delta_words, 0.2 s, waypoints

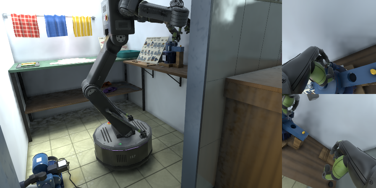R 322 -9 1332, 1 100 0, 87 0 50, 23, tips 17 21 106, 17 73 107, 6 44 74, -10 40 66, -21 39 60. L 320 60 1622, -1 100 0, -74 0 -67, 8, tips 19 -30 106, 18 -62 108, 7 -44 68, -9 -40 60, -21 -40 55. Base. Camera 1027, -1 32 95, 100 3 0

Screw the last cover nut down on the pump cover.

R right 0 ccw 1 open 1t500500500i500501500m500500500r500500500l500500500 L right 1 near 1 ccw 30 open 1t500501500i500500500m500500502r500500502l500500501 B500500500
